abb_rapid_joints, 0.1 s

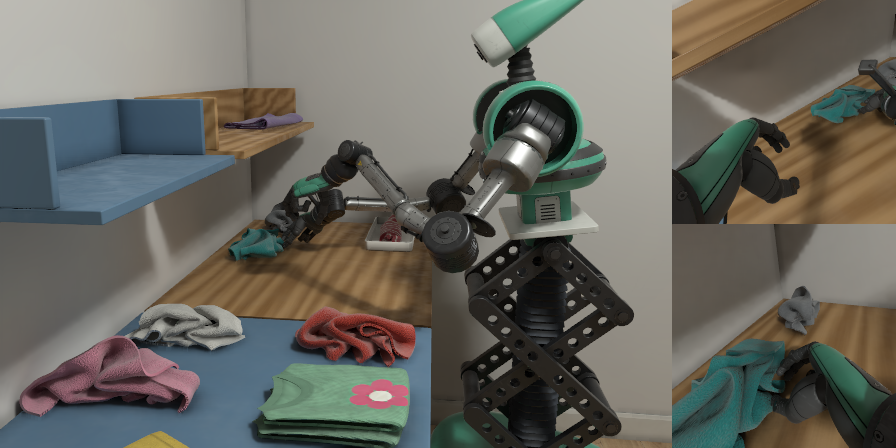R joints 36 12 -30 76 -25 -71 125, 669 -214 22, 66 14 -74, 19 -98 -1, 29, tips 15 25 124, 24 69 125, 6 69 125, -10 40 66, -21 39 59. L joints 40 32 -35 116 28 -75 45, 546 76 168, 14 -26 -95, -98 8 -17, 45, tips 15 -17 124, 24 -76 125, 6 -77 125, -10 -40 66, -21 -39 59. Torso joints 238. Base. Camera 243 1557 511, 15 -96 -23, -99 -15 0
T_ROB_R: MoveAbsJ [35.7,12.0,-29.7,75.7,-24.9,-71.3,124.5], vmax, fine, tool0;
T_ROB_R: g_MoveTo 29.0;
T_ROB_R: Set_thumb [14.6,25.1,124.0];
T_ROB_R: Set_index [23.9,68.9,125.4];
T_ROB_R: Set_middle [6.3,69.2,125.1];
T_ROB_R: Set_ring [-10.0,40.0,65.9];
T_ROB_R: Set_little [-21.4,39.0,59.4];
T_ROB_L: MoveAbsJ [40.2,31.9,-34.9,115.5,28.2,-74.9,45.4], vmax, fine, tool0;
T_ROB_L: g_MoveTo 45.0;
T_ROB_L: Set_thumb [14.6,-16.7,124.2];
T_ROB_L: Set_index [23.6,-76.4,124.9];
T_ROB_L: Set_middle [6.2,-77.1,125.2];
T_ROB_L: Set_ring [-9.7,-40.0,65.8];
T_ROB_L: Set_little [-21.2,-39.1,59.4];
Set_torso [238.3];
Set_base [0.0,0.0,0.0];

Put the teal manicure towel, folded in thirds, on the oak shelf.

T_ROB_R: MoveAbsJ [35.9,11.9,-29.7,75.3,-24.9,-71.1,124.6], vmax, fine, tool0;
T_ROB_R: g_MoveTo 19.9;
T_ROB_R: Set_thumb [14.6,29.0,124.0];
T_ROB_R: Set_index [23.9,64.0,125.4];
T_ROB_R: Set_middle [6.3,64.3,125.0];
T_ROB_R: Set_ring [-10.0,40.0,66.0];
T_ROB_R: Set_little [-21.2,39.0,59.5];
T_ROB_L: Set_thumb [14.7,-16.5,124.2];
T_ROB_L: Set_index [23.6,-76.5,124.9];
T_ROB_L: Set_middle [6.1,-76.3,125.1];
T_ROB_L: Set_ring [-9.8,-40.0,65.8];
T_ROB_L: Set_little [-21.1,-39.1,59.5];
Set_base [0.1,0.0,0.0];
